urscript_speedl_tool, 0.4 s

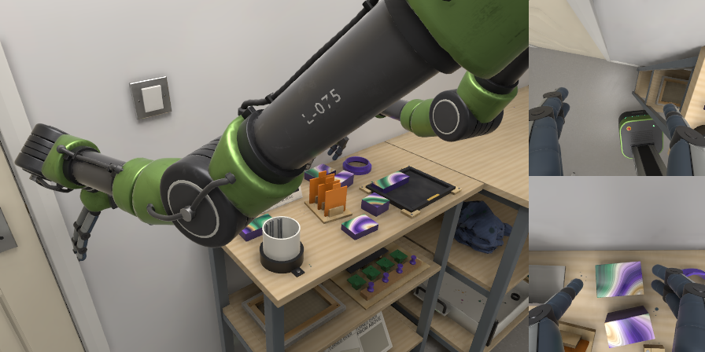R 157 565 1078, -27 91 33, 77 0 64, 95, tips 0 -57 145, 12 56 146, -12 56 146. L -314 483 626, -10 99 13, 77 -1 64, 126, tips 0 75 145, 12 -74 147, -12 -74 147. Base. Camera 633, -2 50 87, 100 3 0

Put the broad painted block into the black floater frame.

speedl(in_tool([-0.026, 0.005, 0.057, 0.00, 0.00, 0.00]), a=5) # right
rq_move(62) # right
set_thumb([0.000, 0.000, 0.000]) # right
set_index([0.000, 0.000, 0.000]) # right
set_middle([0.000, 0.000, 0.000]) # right
speedl(in_tool([0.000, 0.000, 0.000, 0.00, 0.00, 0.00]), a=5) # left
rq_move(0) # left
set_thumb([0.000, 0.000, 0.000]) # left
set_index([0.000, 0.000, 0.000]) # left
set_middle([0.000, 0.000, 0.000]) # left
set_base([0.000, 0.000, 0.000])
